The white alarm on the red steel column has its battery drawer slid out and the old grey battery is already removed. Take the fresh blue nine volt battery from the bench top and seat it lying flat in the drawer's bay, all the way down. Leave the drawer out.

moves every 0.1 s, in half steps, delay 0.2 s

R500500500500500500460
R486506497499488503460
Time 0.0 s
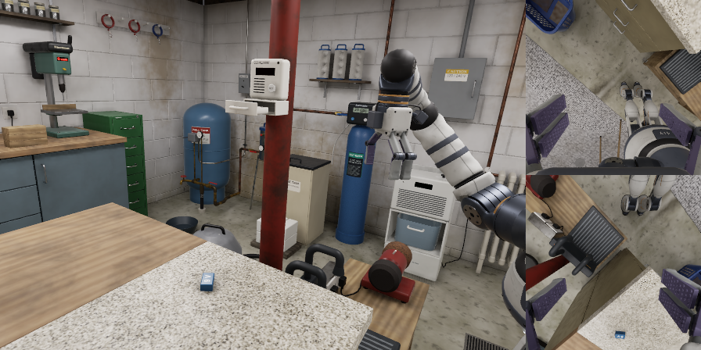C516 R570548432500600500518500402120e609519479 L592548323500600500482500598120e644519292

R466516491501470509460
R445528485503452512500
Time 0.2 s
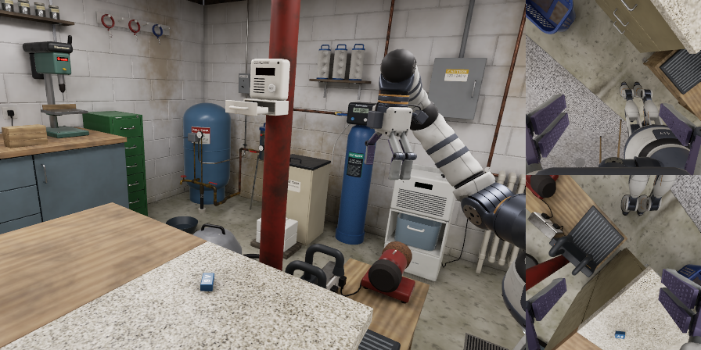C516 R570548432500600500520500402120e609519479 L592547323500600500482500598120e644519292

R430536481504438517500
R419540478506428520462
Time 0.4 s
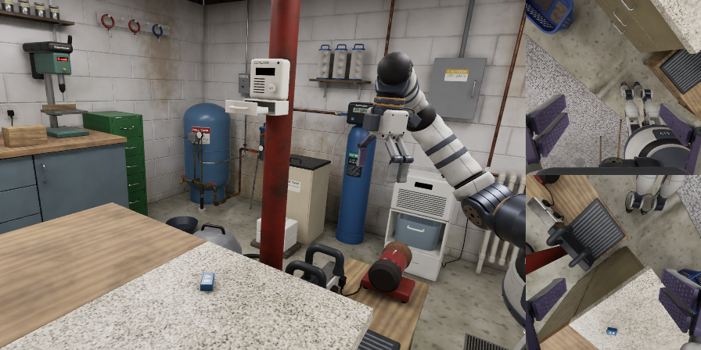C516 R566550430497600500533501406118e607519479 L592547323500600500482500598120e644519292

R412542478511422524500e464528488
R408544476513418525500e460532485
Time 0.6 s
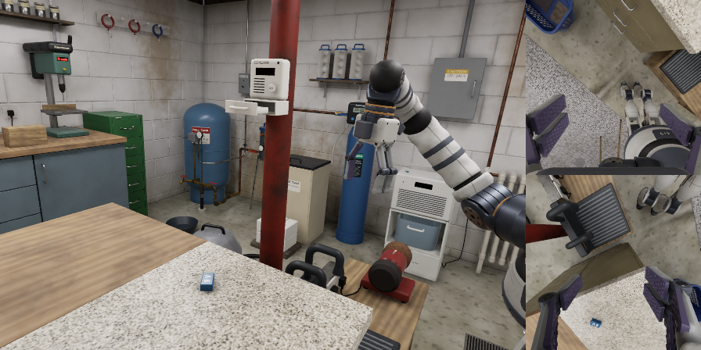C516 R558554428491600500555505417074e604521477 L592548323500600500482500598120e644519292

R407546474516418525500
R407544477519420526500
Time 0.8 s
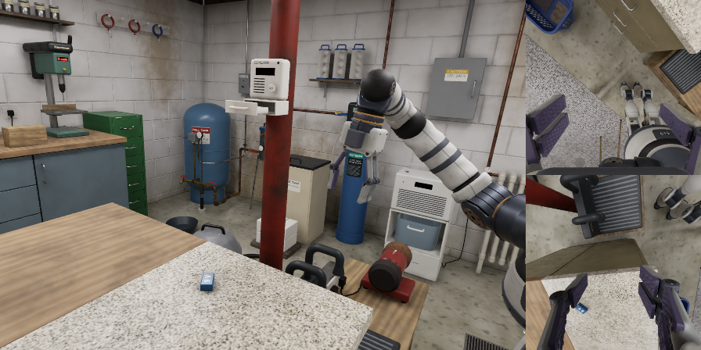C516 R548559426483599501577514437073e600524475 L592548323500600500482500598120e644519292

R407546477523420525500
R406544475528420525500
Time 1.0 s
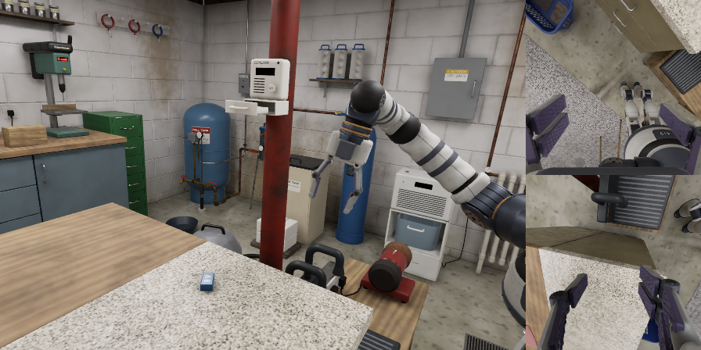C516 R538564423475597500590523463073e595527473 L592547323500600500482500598120e644519292

R408544476531422525500e469534477
R408544476532424524500
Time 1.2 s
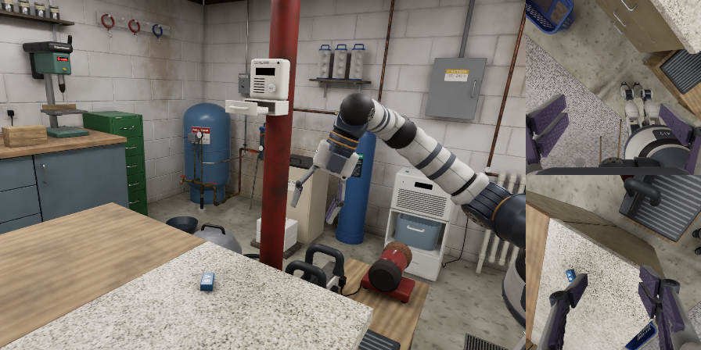C516 R528569421467594501594533494073e592530470 L592548323500600500482500598120e644519292

R408544476535426525500
R408544476538428526500
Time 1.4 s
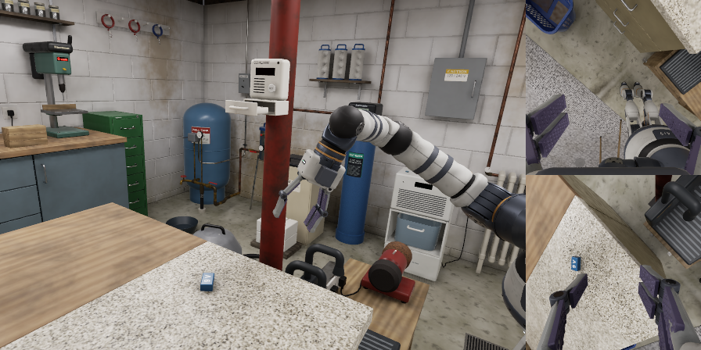C516 R518574418459591501588539525073e588533466 L592548323500600500482500598120e644519292

R408544476541430526500
R406544475545430526500
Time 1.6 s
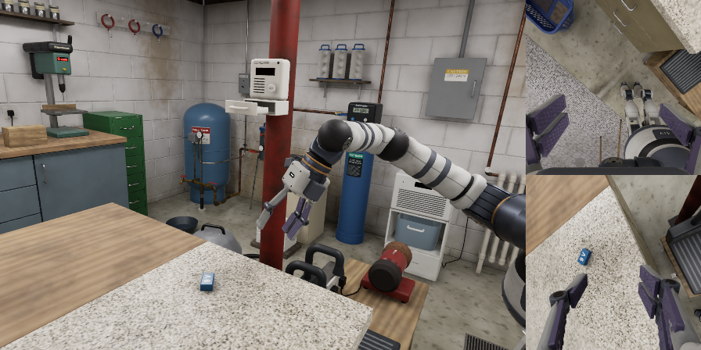C516 R508579415452588501574540553073e585537462 L592547323500600500482500598120e644519292

R406544475548430526500
R417538478546438523500e478552455
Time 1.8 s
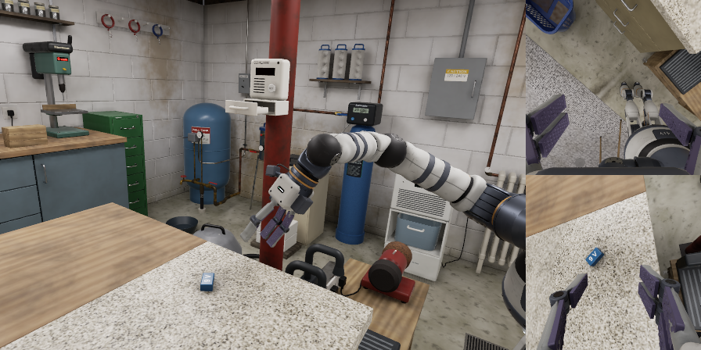C516 R498584413445583500554535577073e582540458 L592547323500600500482500598120e644519292

R426534481542448521500
R440528484536460519500
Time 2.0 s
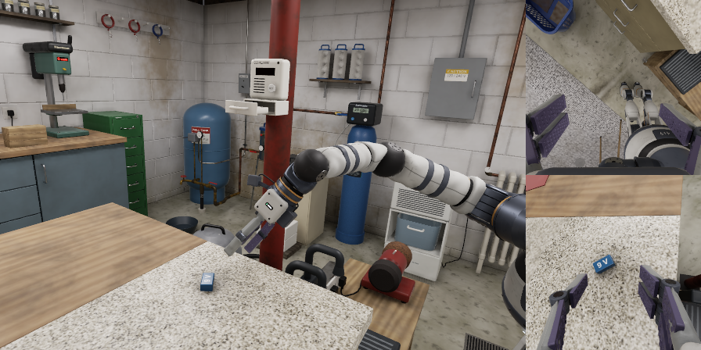C516 R489588410438579500530524592073e579545452 L592548323500600500482500598120e644519292

R454520487527470516500
R470510493516482511500
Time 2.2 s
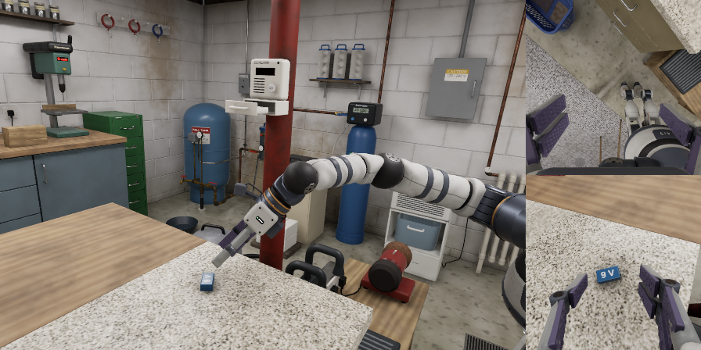C516 R481592408434575500512510599073e577551446 L592547323500600500482500598120e644519292

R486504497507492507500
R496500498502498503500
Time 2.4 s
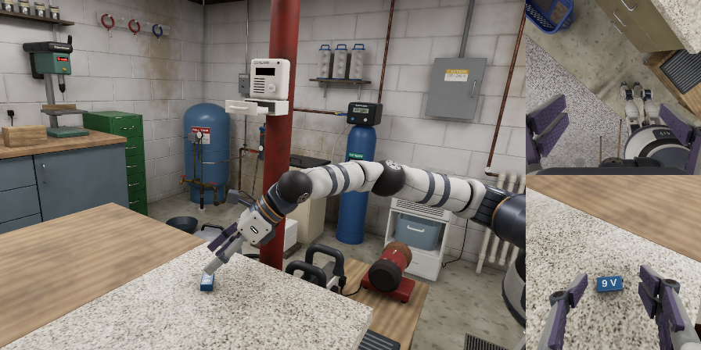C516 R477594407431572500501502600073e576554441 L592548323500600500482500598120e644519292

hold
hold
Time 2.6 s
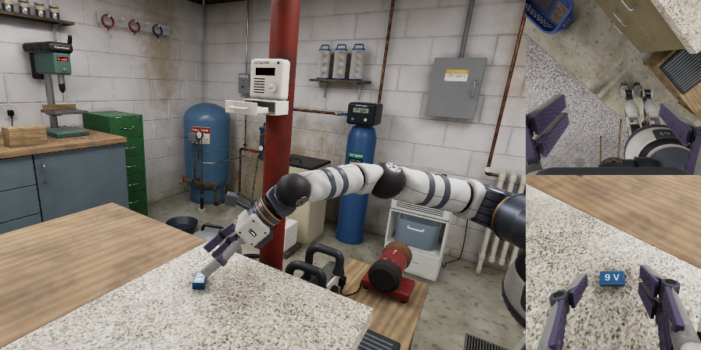C516 R476594407429571500500500600073e576556440 L592548323500600500482500598120e644519292

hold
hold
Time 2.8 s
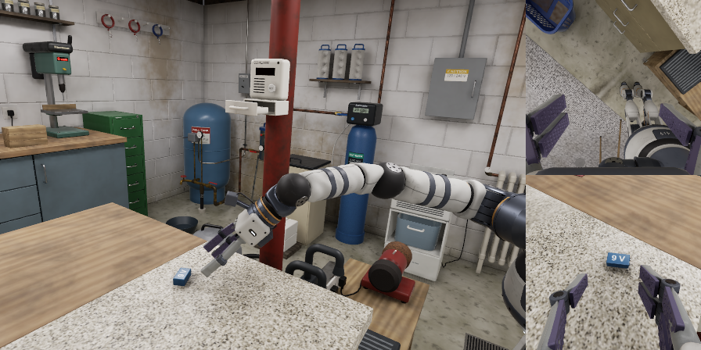C516 R476594407429571500500500600073e576556440 L592548323500600500482500598120e644519292

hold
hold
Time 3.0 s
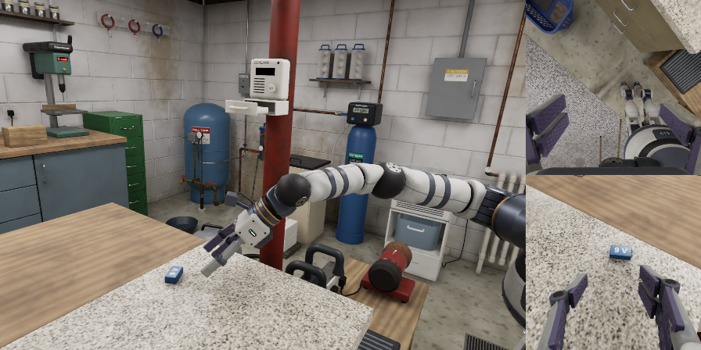C516 R476594407429571500500500600073e576556440 L592548323500600500482500598120e644519292

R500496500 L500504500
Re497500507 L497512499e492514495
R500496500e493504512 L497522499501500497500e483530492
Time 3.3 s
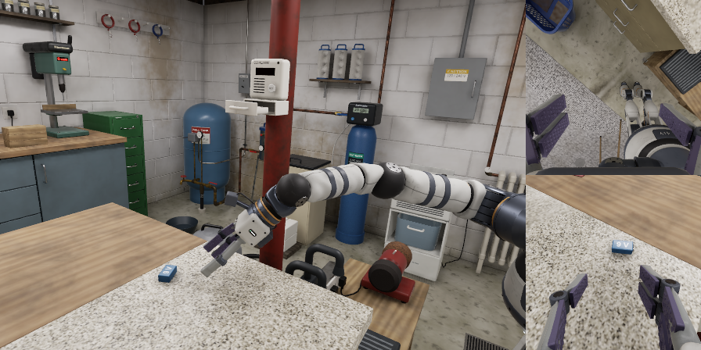C516 R476594407429571500500500600073e576556440 L592548323500600500482500598120e644519292

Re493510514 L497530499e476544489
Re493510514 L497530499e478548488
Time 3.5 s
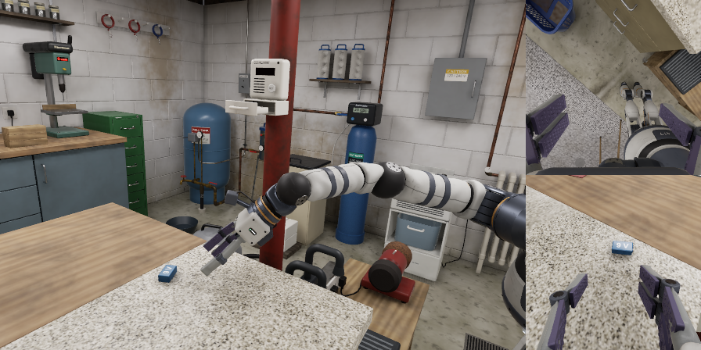C516 R476593407429570500500500600073e576555440 L591549323500600500482500598120e644520291

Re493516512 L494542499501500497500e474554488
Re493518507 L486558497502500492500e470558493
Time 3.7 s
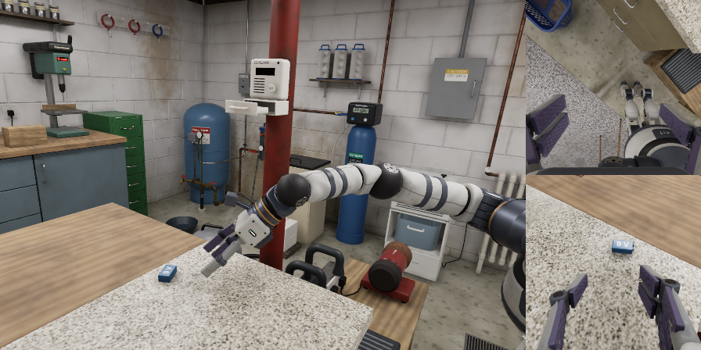C516 R476594407429571500500500600073e575557442 L591552323501600500482500598120e641525290

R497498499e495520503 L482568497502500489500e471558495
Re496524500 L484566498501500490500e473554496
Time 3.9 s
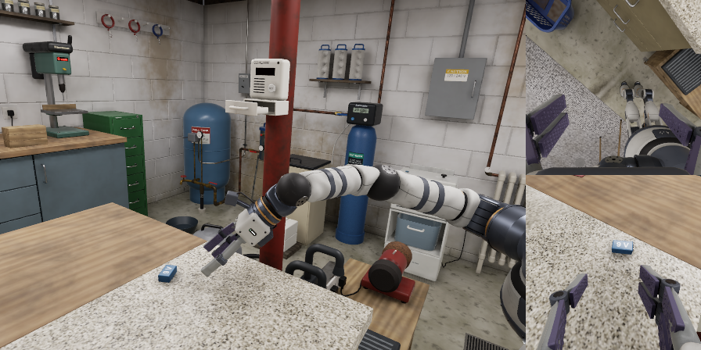C516 R476594407429571500500500600073e574558443 L590557323502600500482500598120e638531289

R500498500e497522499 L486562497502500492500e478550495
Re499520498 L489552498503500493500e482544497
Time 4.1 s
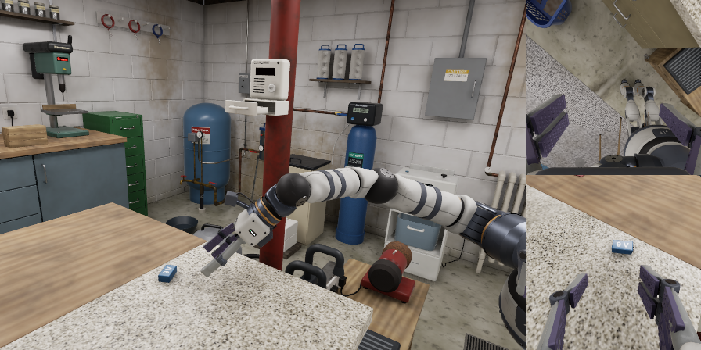C516 R476594407429571500500500600073e573561443 L588564323506600501482500598120e635537288

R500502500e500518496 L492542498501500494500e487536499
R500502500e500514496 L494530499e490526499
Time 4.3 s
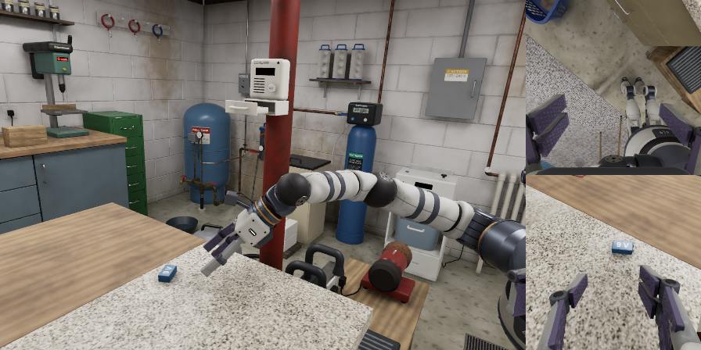C516 R476594407429571500500500600073e573563443 L587571323509600502482500598120e633542288

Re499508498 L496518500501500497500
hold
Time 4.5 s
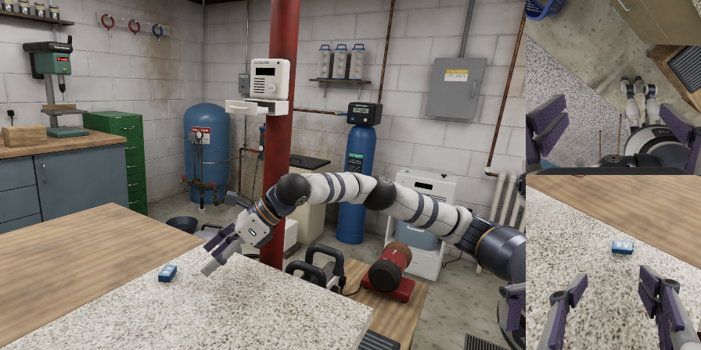C516 R476594407429571500500500600073e573565443 L586576322511599502482500598120e631547287

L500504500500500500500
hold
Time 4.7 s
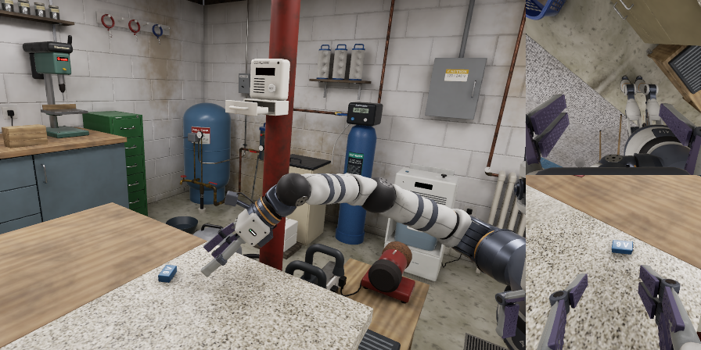C516 R476594407429571500500500600073e573566443 L585578322512599502482500598120e630548287

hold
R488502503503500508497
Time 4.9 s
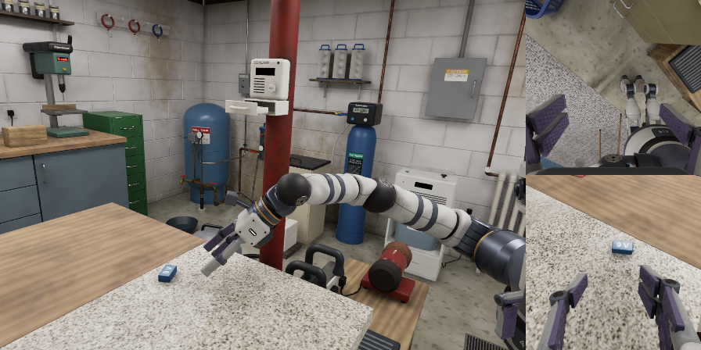C516 R476594407429571500500500600073e573566443 L585578322512599502482500598120e630548287

R474502507505502518500
R462504510506504527500
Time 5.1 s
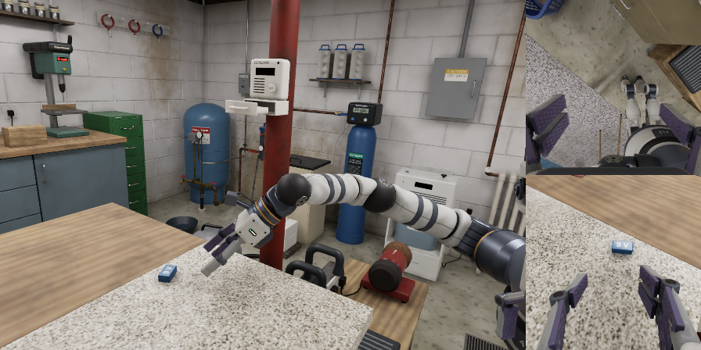C516 R476594407429571500500500600073e573566443 L585578322512599502482500598120e630548287

R454504513506506532500
R451504513506504532500
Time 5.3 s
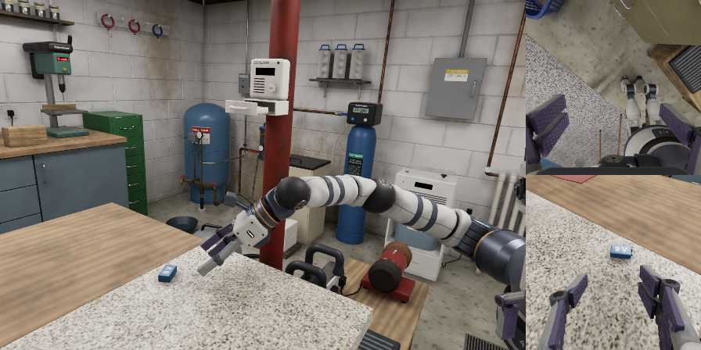C516 R474594408425566501500498600073e573567443 L585578322512599502482500598120e630548287

R454504510507504529500
R460504509505502526500
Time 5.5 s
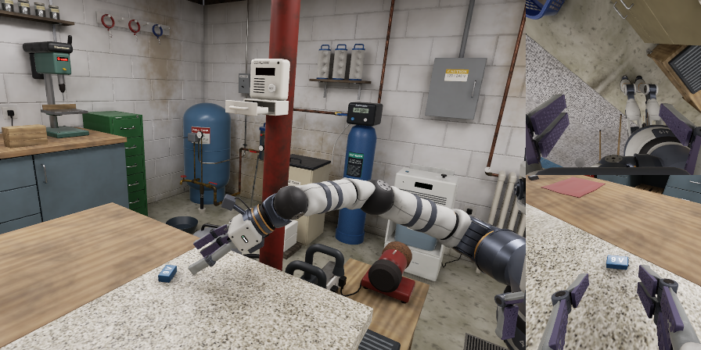C516 R469594409418557505503496600070e572568443 L585578322512599502482500598120e630548287

R467504507504502521500
R480502506
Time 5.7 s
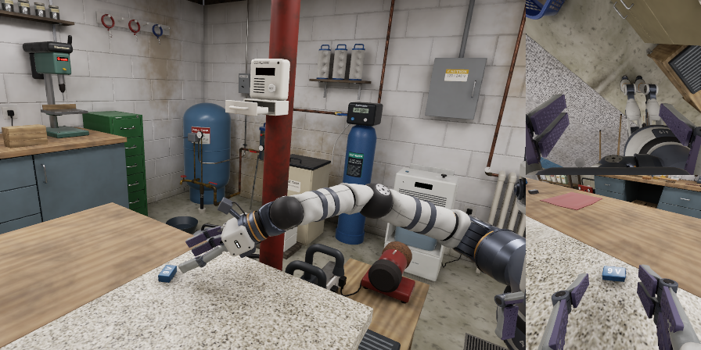C516 R464595410413548507505494600070e572570441 L585578322512599502482500598120e630548287

R493502500500500504500
hold
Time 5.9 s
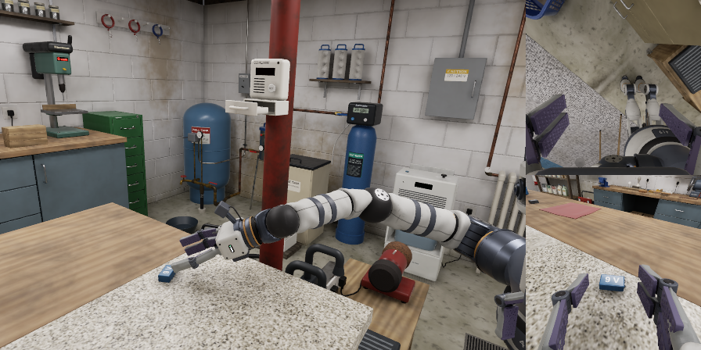C516 R461595411410543508506493600070e571573440 L585578322512599502482500598120e630548287

hold
R494508502501500502497
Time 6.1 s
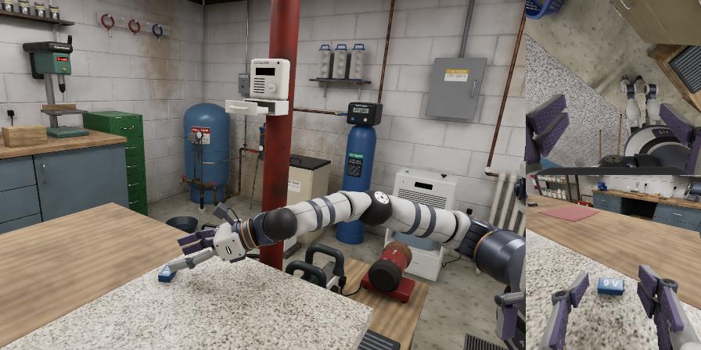C516 R459595411409540509506493600070e571573439 L585578322512599502482500598120e630548287

R488518503499500503500
R484524501499498503500
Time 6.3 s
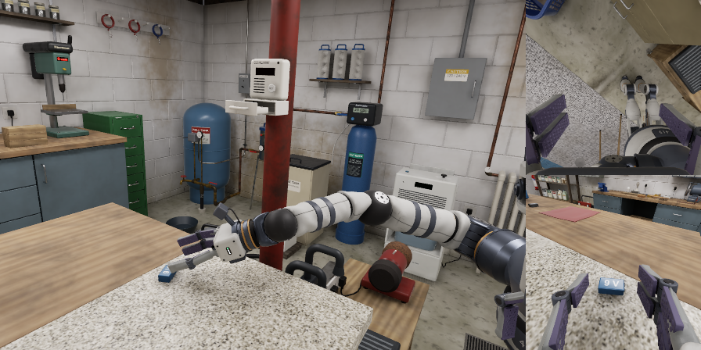C516 R459595411408539509506493600070e571573439 L585578322512599502482500598120e630548287

R484524501
R487520501499500503500
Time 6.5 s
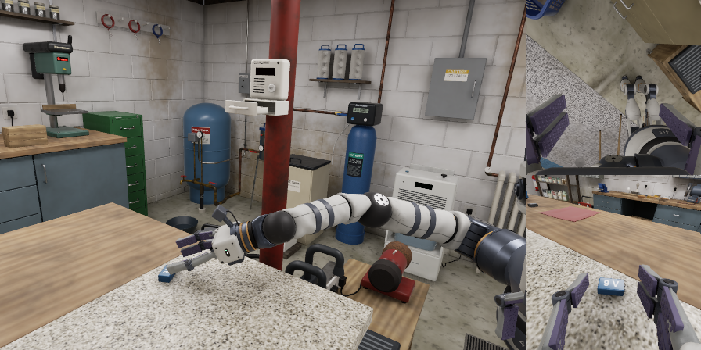C516 R458597412408539509506493600070e570575438 L585578322512599502482500598120e630548287

R490516499
R491514501
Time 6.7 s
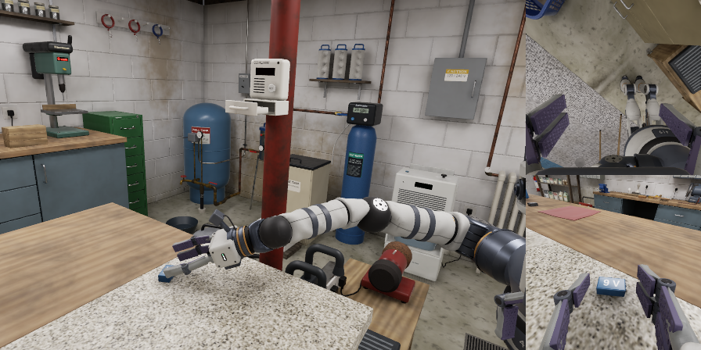C516 R456600412408538508506493600067e570578437 L585578322512599502482500598120e630548287

R493510500
hold
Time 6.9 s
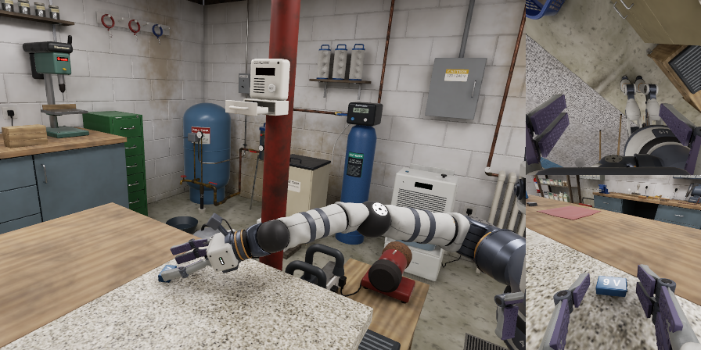C516 R455602412408537508506493600067e570580435 L585578322512599502482500598120e630548287

R500502500
hold
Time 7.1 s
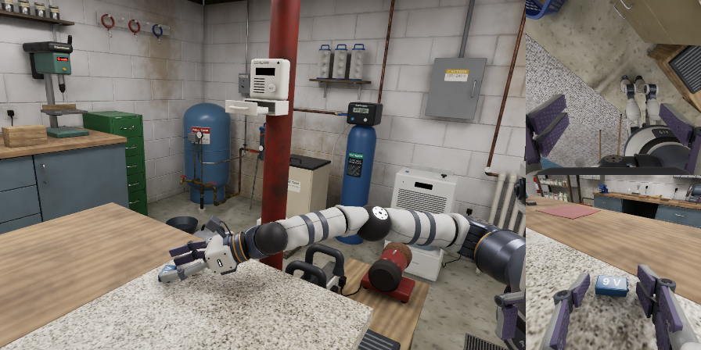C516 R454603412408537508506494600067e570582434 L585578322512599502482500598120e630548287

R500500500500500500477
hold
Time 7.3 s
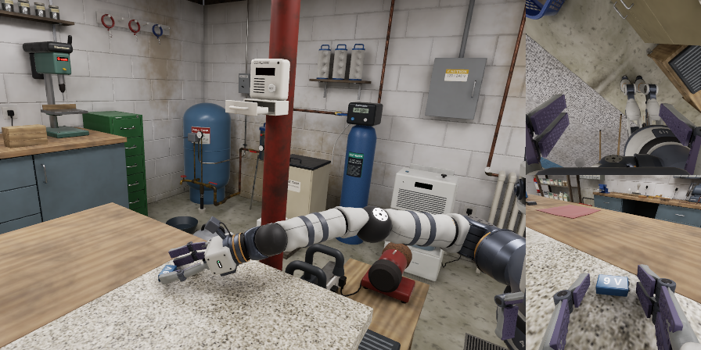C516 R454603412408537508506494600067e570582434 L585578322512599502482500598120e630548287

hold
hold
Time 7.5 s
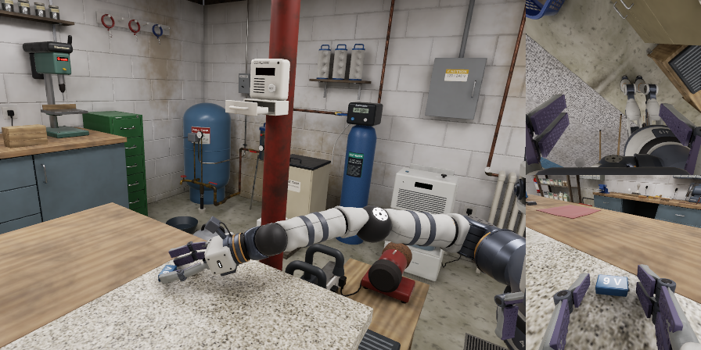C516 R454603412408537508506493600067e570582434 L585578322512599502482500598120e630548287

hold
hold
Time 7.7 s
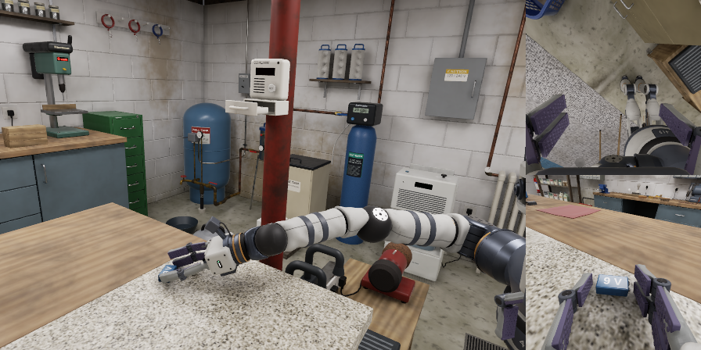C516 R454603412408537508506494600050e570582434 L585578322512599502482500598120e630548287

R501498502
R506490501
R514478503
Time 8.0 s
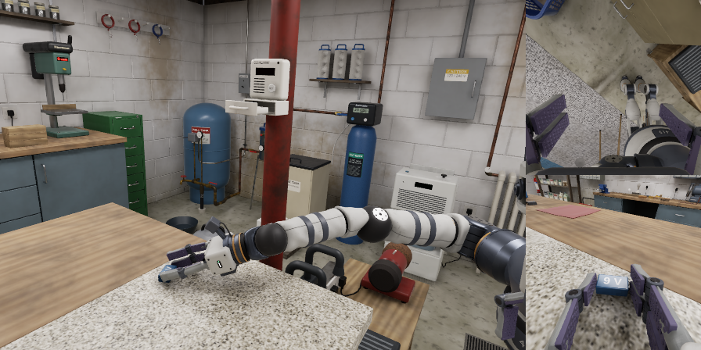C516 R454603412408537508506493600048e570582434 L585578322512599502482500598120e630548287

R527472502e506458546
R535472503e505458552
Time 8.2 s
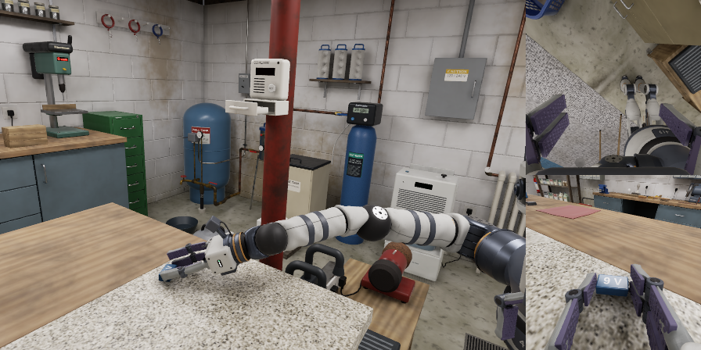C516 R454602412407537508506494600048e570580435 L585578322512599502482500598120e630548287

R524482504
hold
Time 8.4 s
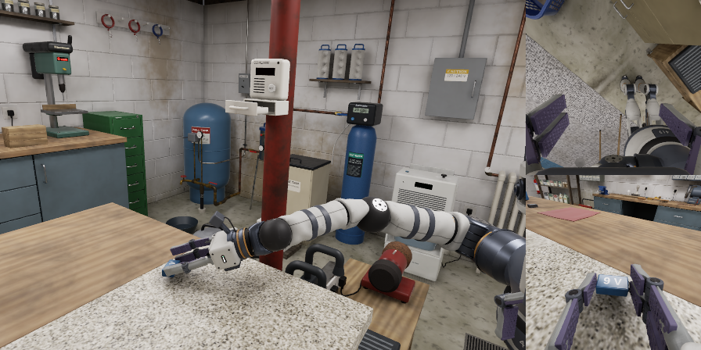C516 R457599412407537508506493600048e570576439 L585578322512599503482500598120e630549287

hold
R501500497
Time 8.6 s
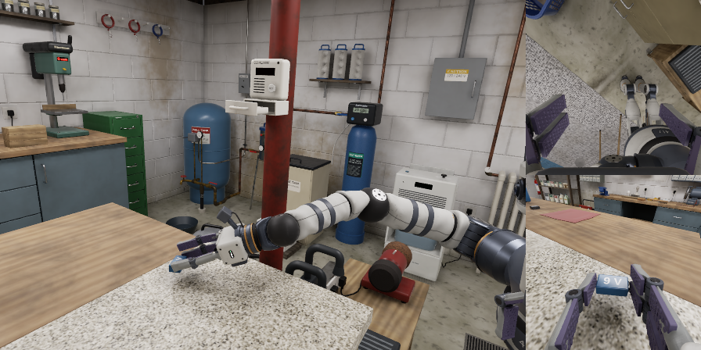C516 R460597412407537508506493600048e571573444 L585578322512599503482500598120e630549287

R505500497
R522498493500506500500
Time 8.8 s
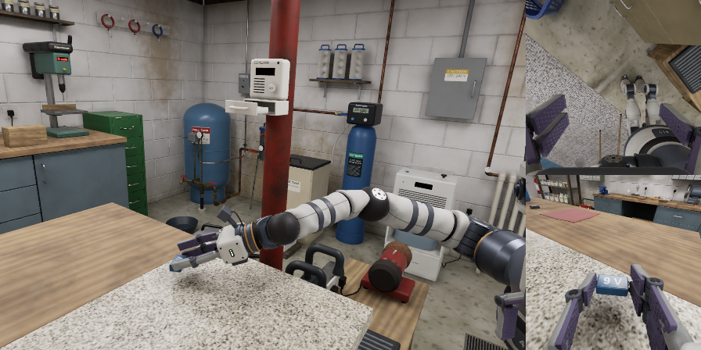C516 R460597413408537508506494600048e571573444 L585578322512599502482500598120e630549287

R543496489499514498500
R566492484501520497500
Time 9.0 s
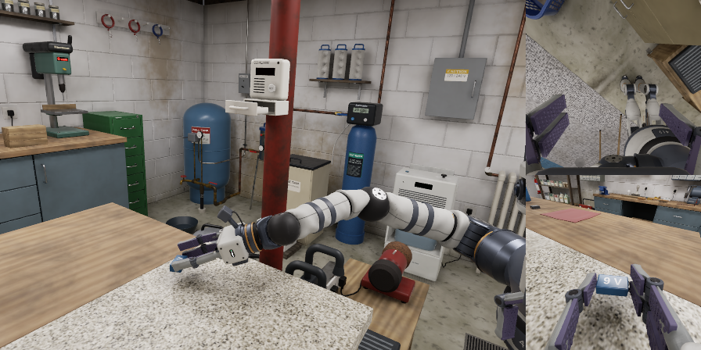C516 R461597412407537508506494600048e571572444 L585578322512599502482500598120e630549287

R578492481501524497500
R587492480501530497500e514468481
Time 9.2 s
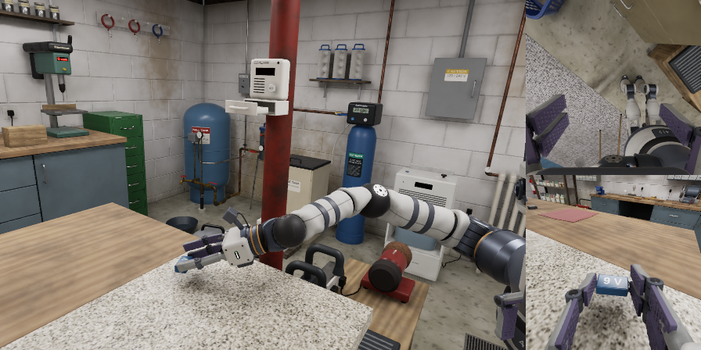C516 R465596411408537512510494599048e572569445 L585578322512599502482500598120e630549287

R590494478500534496500e512476466
R591496475500536496500e514478455
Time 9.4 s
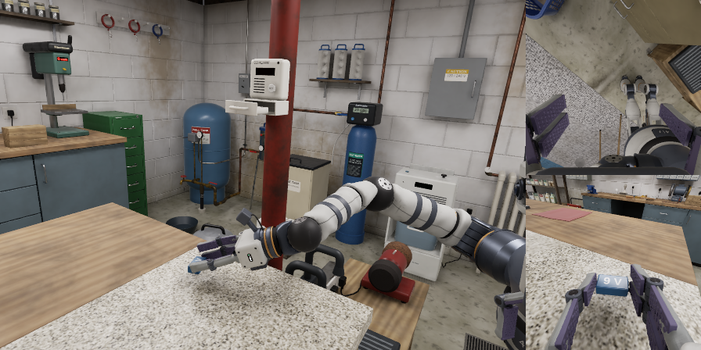C516 R473596409409537519518494598048e574565445 L585578322512599502482500598120e630549287

R585498476501536497500e513484446
R580502480502536499500e510494441
